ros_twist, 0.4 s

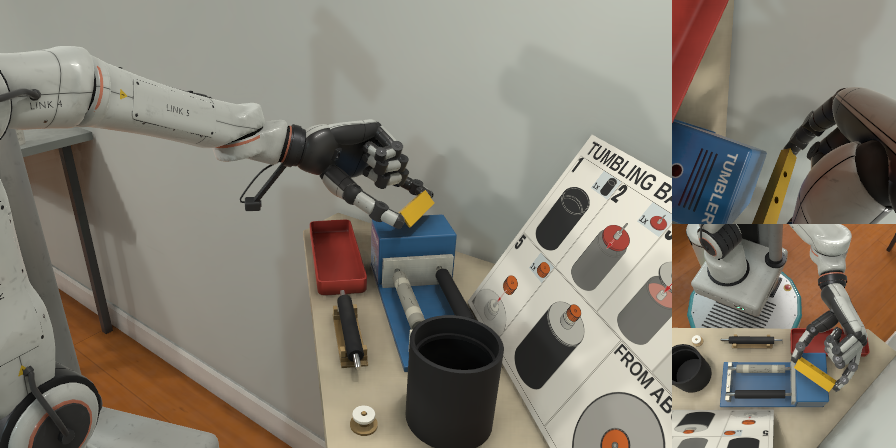R 405 465 129, 89 -20 -41, 22 97 0, 63, tips 22 9 177, 21 123 178, 9 64 89, -14 61 79, -31 59 72. Camera 535 -345 487, -27 86 -43, 96 29 -1

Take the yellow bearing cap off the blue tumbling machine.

twist: {linear: {x: 0.002, y: 0.000, z: -0.016}, angular: {x: 0.00, y: 0.00, z: 0.00}}
gripper: {position: 0.049}
thumb: {thumb_x: 0.000, thumb_y: 0.000, thumb_z: 0.000}
index: {index_x: 0.000, index_y: 0.000, index_z: 0.000}
middle: {middle_x: 0.000, middle_y: 0.000, middle_z: 0.000}
ring: {ring_x: 0.000, ring_y: 0.000, ring_z: 0.000}
little: {little_x: 0.000, little_y: 0.000, little_z: 0.000}
